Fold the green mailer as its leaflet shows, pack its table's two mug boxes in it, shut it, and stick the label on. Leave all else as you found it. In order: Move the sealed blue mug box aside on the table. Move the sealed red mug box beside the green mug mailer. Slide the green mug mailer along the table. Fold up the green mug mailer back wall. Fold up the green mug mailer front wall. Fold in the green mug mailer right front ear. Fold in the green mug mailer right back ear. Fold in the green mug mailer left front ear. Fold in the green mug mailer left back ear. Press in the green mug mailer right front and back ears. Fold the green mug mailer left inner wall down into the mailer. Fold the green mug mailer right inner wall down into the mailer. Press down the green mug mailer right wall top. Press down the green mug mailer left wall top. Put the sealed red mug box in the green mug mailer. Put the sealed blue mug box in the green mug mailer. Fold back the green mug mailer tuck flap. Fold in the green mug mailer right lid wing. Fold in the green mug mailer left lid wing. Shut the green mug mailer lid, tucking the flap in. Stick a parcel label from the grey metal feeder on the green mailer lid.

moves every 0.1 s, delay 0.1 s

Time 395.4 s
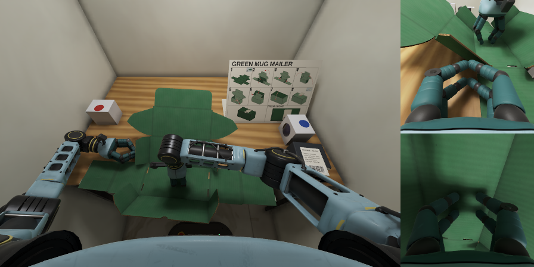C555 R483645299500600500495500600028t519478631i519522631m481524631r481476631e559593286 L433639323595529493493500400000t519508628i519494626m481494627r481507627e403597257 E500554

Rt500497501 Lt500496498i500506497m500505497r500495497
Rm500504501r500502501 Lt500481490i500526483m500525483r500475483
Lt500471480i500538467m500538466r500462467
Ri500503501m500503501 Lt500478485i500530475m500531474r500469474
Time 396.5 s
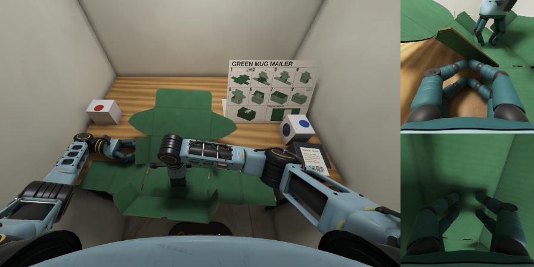C555 R483645299500600500495500600028t519478631i519522631m481524631r481476631e558593286 L435642324597522491491500400002t519510630i519492627m481492628r481509627e408597265 E500554

Rt500495501i500504502 Lt500483491i500523486m500522486r500478487
Rr500504501 Lt500472482i500537471m500536470r500464471
Lm500533472
Ri500505502 Lt500482489i500524482m500525481r500475481
Rm500501501r500505501 Lt500488494i500516489m500518489r500483489
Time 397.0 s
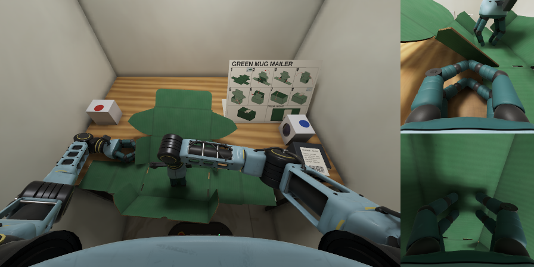C555 R483645299500600500495500600030t518476631i519522631m481524631r481476631e558593286 L435642324597522491491500400000t519506627i519497625m481496626r481505626e408597265 E500554

Lt500495497i500508495m500509495r500491495
Lt500501500i500499500m500500501r500500501
Rt500497501i500505501 Lt500505502i500493503m500494503r500506503
Rr500505500 Lt500505502i500493503
Rt500498501
Rm500499500 Lt500490496i500513494m500514493r500486493
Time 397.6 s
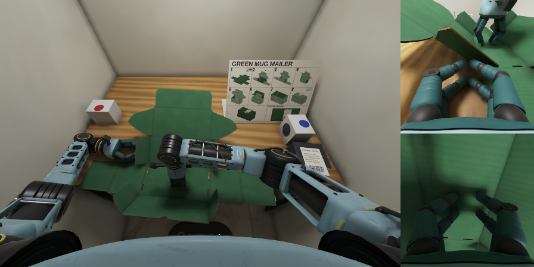C555 R483645299501600500495500600030t518476631i519523631m481524632r481476632e558593286 L435642324597522491491500400005t519512630i519490628m481490629r481511628e408597265 E500554

Ri500505501 Lt500477487i500531479m500531478r500469479
Lt500471480i500538467m500538466r500462467
Rt500498501 Lt500477484i500531473m500533472r500467472
Rt500499501i500506501 Lt500483490i500524482m500526481r500474481
Rm500498500 Lt500489494i500516489m500518488r500482488
Lt500495497i500508495m500510494r500490494
Rr500505499 Lt500501501i500499501m500501500r500499500
Ri500505501m500497500 Lt500506503i500492504m500494503r500506503
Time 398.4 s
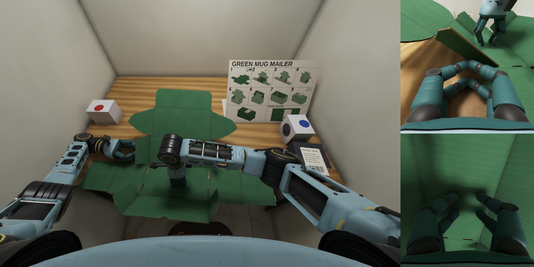C555 R483645299500600500495500600031t518476631i519523631m481525631r481477631e558593286 L435642324597522491491500400000t519508628i519496626m481495627r481506626e408597265 E500554

hold
Lt500501500i500498500m500499500r500501500
Rt500500501m500497500 Lt500487493i500517490m500517490r500483490
Rt500501500r500501500 L498501495500502500500t500499501i500506499m500506499r500494499
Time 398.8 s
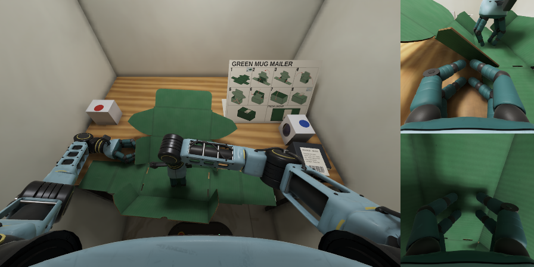C555 R483645299500600500495500600032t518475631i519523631m481524631r481481631e558593286 L435642324597522491491500400004t519511629i519491628m481491628r481509628e408597265 E500554

Rr500497500 L495501488500505500500t500545507i500457509m500457509r500543509
Rr500496500 L493500481500507500500t500581490i500420496m500420494r500579494
Rt500502501 L492500479500507500500t500577481i500418485m500419485r500580485
Rr500496501 L494501483500507500500t500554470i500442477r500565468
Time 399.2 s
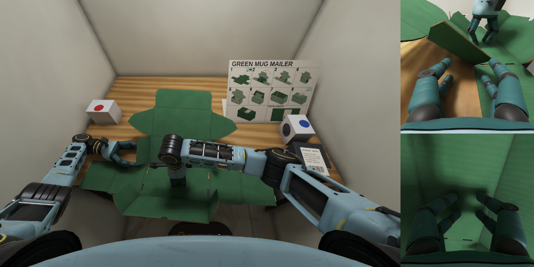C555 R483645299500600500495500600032t518475631i519523631m481523631r481480630e559593286 L434642319596522486486500401101t519564632i519447636m481447635r481553635e407597264 E500554

Rt500503501m500497501r500496501 L496500491500506500500t500519485i500471480m500471480r500536472
L499500497500505500500m500487489r500513488
Ri500504501r500496501 L500500500500504500500t500499501r500501499
Rt501503500 L500501501500504500500t500501500i500498498
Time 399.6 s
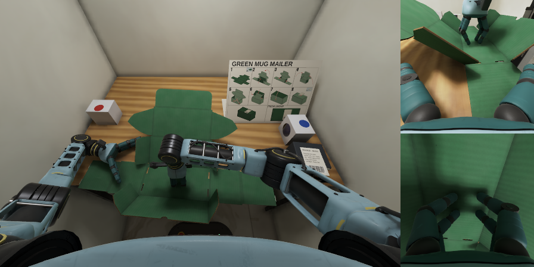C555 R483645299500600500495500600033t518475631i519524631m481524631r481477631e559593286 L432642316595522479479500402112t519594613i519405613m481406613r481597610e407596264 E500554

Rt501504500i500503501m500496500 L500501501500504500500m500499499r500498502
L508500501499504499500
L520500499499504497500
Rt501505500i500502501r500497501 L531500498498505495500
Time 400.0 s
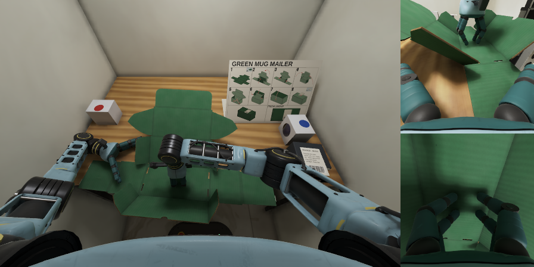C555 R483645299500600500494500600033t519475631i519524631m481523631r481477631e559593286 L434642316594522475474500403112t519595612i519405612m481406613r481595612e408595267 E500554

L535500498498505494500t500499501i500501501
L528498493499507496500e505507494
Rt500506500i500501501 L516495485501508499500e492504486
L503493476503510502500e479499478
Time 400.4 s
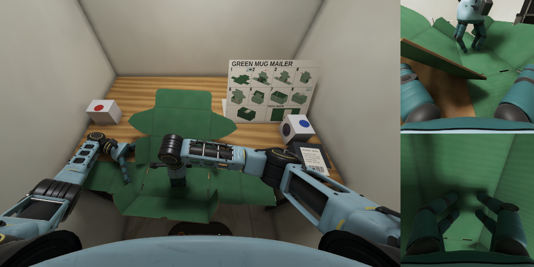C555 R483645299500600500494500600033t519475631i519524631m481523631r481477631e558593286 L444641314593516468468500405112t519595613i519405613m481406613r481595612e411598266 E500554

L494491471505511504500e471492475
Ri500501501m500496500 L491494473508508507500i500501500e467487474
Rt501507500 L492498478511504509500e468485472
Ri500500501 L494502483513500511500i500502501
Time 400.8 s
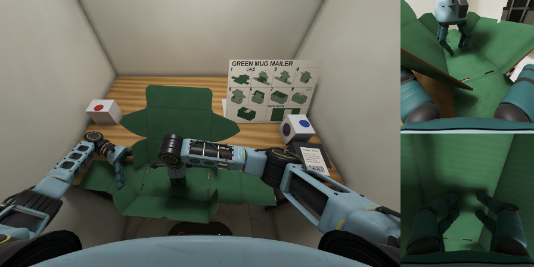C555 R483645299499600500494500600033t518475631i519524631m481523631r481477631e559593286 L443639305588525460458505410112t519594613i519404612m481406613r481595612e403596258 E500554

L495503487514498511500
Rt501508499 L496504489514497511500
Ri500499500m500495500 L496505490514497511500
L497505492510498509500i500496497
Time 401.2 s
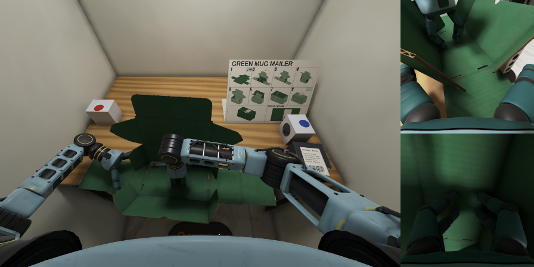C555 R483645299499600500494500600031t519478631i519525632m481523632r481477631e559593286 L441641300584545469459515410112t519594613i519408614m481406613r481595612e392590245 E500554

Rt500506499 L498503495i500497497
Ri500498500m500495499r500498501
Lr500499501
Rt500503500
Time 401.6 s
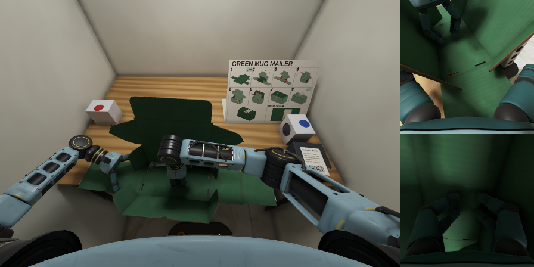C555 R483645299500600501495499600028t519480631i519524632m481523632r481476631e559593286 L440641299582550472459517410112t519594613i519404611m481406613r481595612e390588243 E500554

Rt500501500i500497499 Li500501501
L500501500501501500500i500501501
Rt500499500m500502499
Ri500496500m500503500 L502502499501497499500
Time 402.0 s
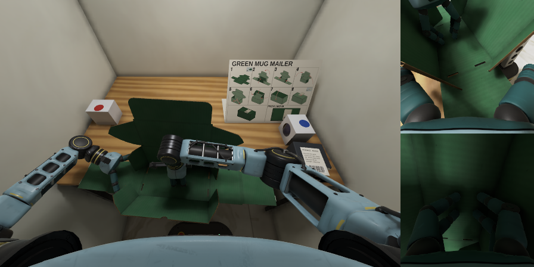C555 R483645299500600501495499600028t519481630i519525631m481518631r481477631e558593286 L440641299582550472459517411112t519594613i519404611m481406613r481595613e390588243 E500554

Rt500498501m500504500 L507503496501491498500i500503502
Ri500496500m500505500 L511504493500485497500r500499500
Rt499497501m500506500r500499502 L514505491500482496500
Ri500495500m500507500 L516505491500481495500i500502502
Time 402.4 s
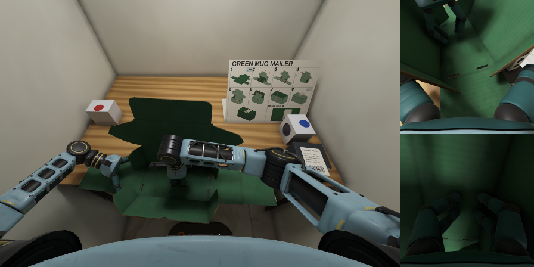C555 R483645299500600501495499600028t519480630i519525631m481518630r481477630e558593286 L442642298586548483471518406112t519594613i519405612m481406613r481594613e389587238 E500554

Rt499496501m500509501 L517505492499481495500
Rt500495501m500510501 L516502494497484494500i500503502r500504497
Ri500494500m500511501 L513496497494491490500
Rt500494502m500510501r500499503 L510491498491498486500i500505505
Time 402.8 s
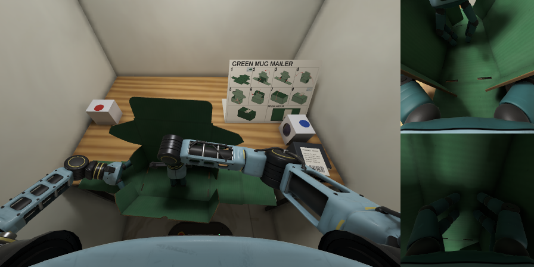C555 R484645299500600500495500600028t518479630i519524631m481520630r481477631e559593286 L447642296591542501493518402112t518597611i519404611m481406613r481593614e388585229 E500554

Rm500509501 L509487499489502484500i500504503
Rt500494502m500510501 L508486500489503484500t501497503
L508484501489504484500t501496503i500505504
L507486500492504486500t501496503r500499500
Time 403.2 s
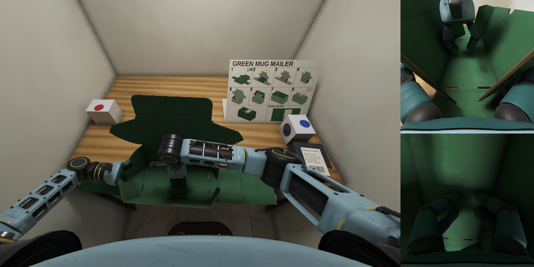C555 R484645299501600500495500600028t518478631i519523631m481522631r481476631e559593286 L449638296597524496495505400112t518596611i519406613m481406613r481595612e391589230 E500554

Rr500500502 L507490500496503491500
Rt500494502i500496501
Rm500509501r500501502 L505497499501502499500
Rt500493501 Lt501503498
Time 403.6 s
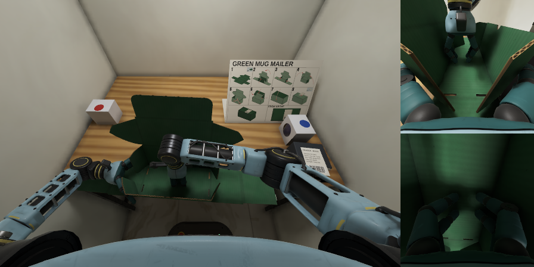C555 R484645299501600500495500600028t518478631i519522631m481523631r481476632e559593286 L450635296599513494494499400112t518591616i519406613m481406613r481591615e393592232 E500554

Rm500509500 Lt501503497
L504498501t501500500i500501501m500512508r500494504
Rt501495501i500497500 L503498503t500500499
Rt501497501r500502501 L502498505t500501499i500501501m500506504
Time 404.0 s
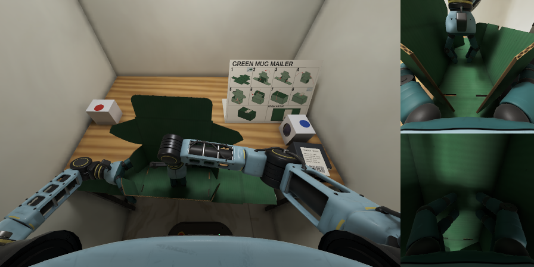C555 R484645299500600500495500600031t518475631i519522632m481525632r481476632e559593286 L450635296599513494494498400112t519593614i519405612m481410616r481589617e393592232 E500554

L500499506t499500500
Rt500498501m500504500 L500499506t500496503i500508507m500505503r500494504
Rt500499500i500497499m500502499 L499499505
Rm500500499 L499499505m500506504e499498505
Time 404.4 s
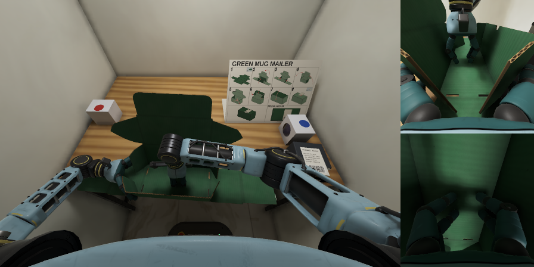C555 R483645299500600500495500600032t519474632i519522632m481529632r481476632e559593286 L449635297599514493493499400112t518591616i519405613m481415620r481585620e393593234 E500554

Rt500500501m500498499r500503500 Lt500498502i500506505
Rt500501501m500498500 Lm500502502r500495503
Rt500501500m500497500
Rt500501500m500497500 Li500503503r500494504
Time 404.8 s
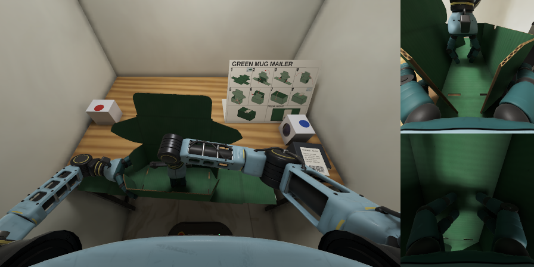C555 R483645299500600499495501600031t519475631i519522631m481527631r481476631e559593286 L449635298599514492492500400112t519589618i519408615m481418622r481584620e393593235 E500554

Rt500502500i500498500m500497500
Rm500497500 L502500501
Rt500503500m500496500 L503500500
L504500499500500500500
Rt500504500i500499500r500503500 L505500498500499500500t500500499
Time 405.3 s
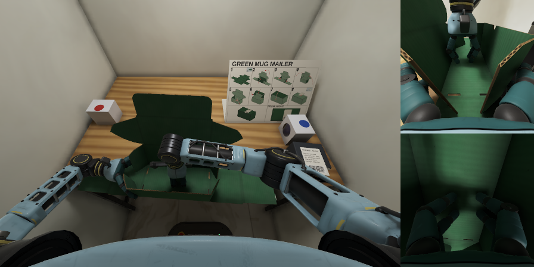C555 R484645299500600499495501600031t519475631i519522631m481525631r481476631e559593286 L449635298599514492492500400112t519588618i519407615m481418622r481583621e393592234 E500554

Rm500496500 L506500497
L507500497
Rt500505500m500496500 L507500497m500503502r500494504
Rm500495500 Lt500502499m500505503
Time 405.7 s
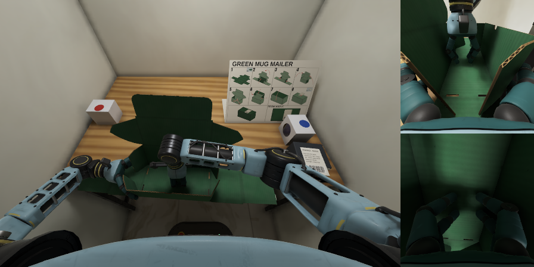C555 R484645299500600500495500600031t519475631i519522631m481524631r481477631e559593286 L450635297599514494494500400112t519588618i519406613m481416620r481583621e393592233 E500554

Rt500506500r500503500 Li500507506m500506504r500495503
L506500500500500500500r500496502
Ri500501500 Li500507506r500497502
Rt500506500m500494500
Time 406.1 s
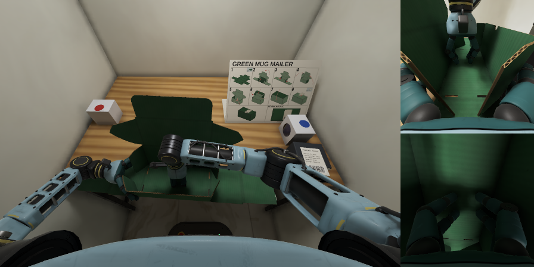C555 R484645299500600500495500600030t519475631i519521631m481524631r481477631e559593286 L450635297599514494494500400112t519590616i519405613m481415620r481583621e393592233 E500554

Rt500512500i500496500m500487500r500506500 Li500506505
R502512502m500488500r500505500 Lt501499501
R502511501m500494499r500505500
R502510501t500508499i500496500m500492499r500505500 Li500503503
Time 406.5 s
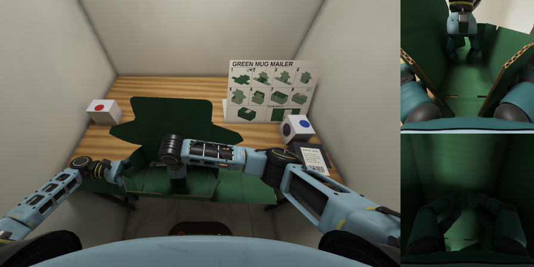C555 R484645299500600500494500600024t518479632i519519631m481521632r481481631e560593286 L450635297599514495495500400112t519591616i519407614m481416620r481584621e393592233 E500554

Rt500507499i500496500m500492499r500505500
Ri500496500 Li500502502r500495503
Rt500507498i500494498m500492497r500506498
Rt500520491i500476488m500473487r500524487
